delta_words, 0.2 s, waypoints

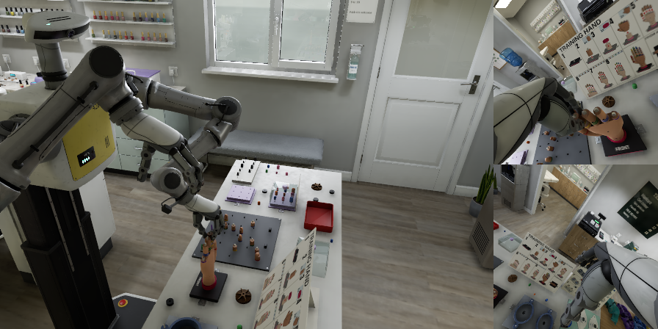R -155 378 608, 0 100 0, 97 0 -24, 104, tips 9 -10 133, 25 112 135, 7 113 135, -11 113 131. L -113 751 864, 4 100 2, -100 4 0, 9, tips 16 -37 135, 26 -61 136, 7 -65 136, -11 -46 62. Base. Camera 951, 1 49 87, 100 -1 0

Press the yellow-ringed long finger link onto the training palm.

R near 1 L down 9 tipaway 0 close 9t498492497i499502499m500504498r500500500 B500500500
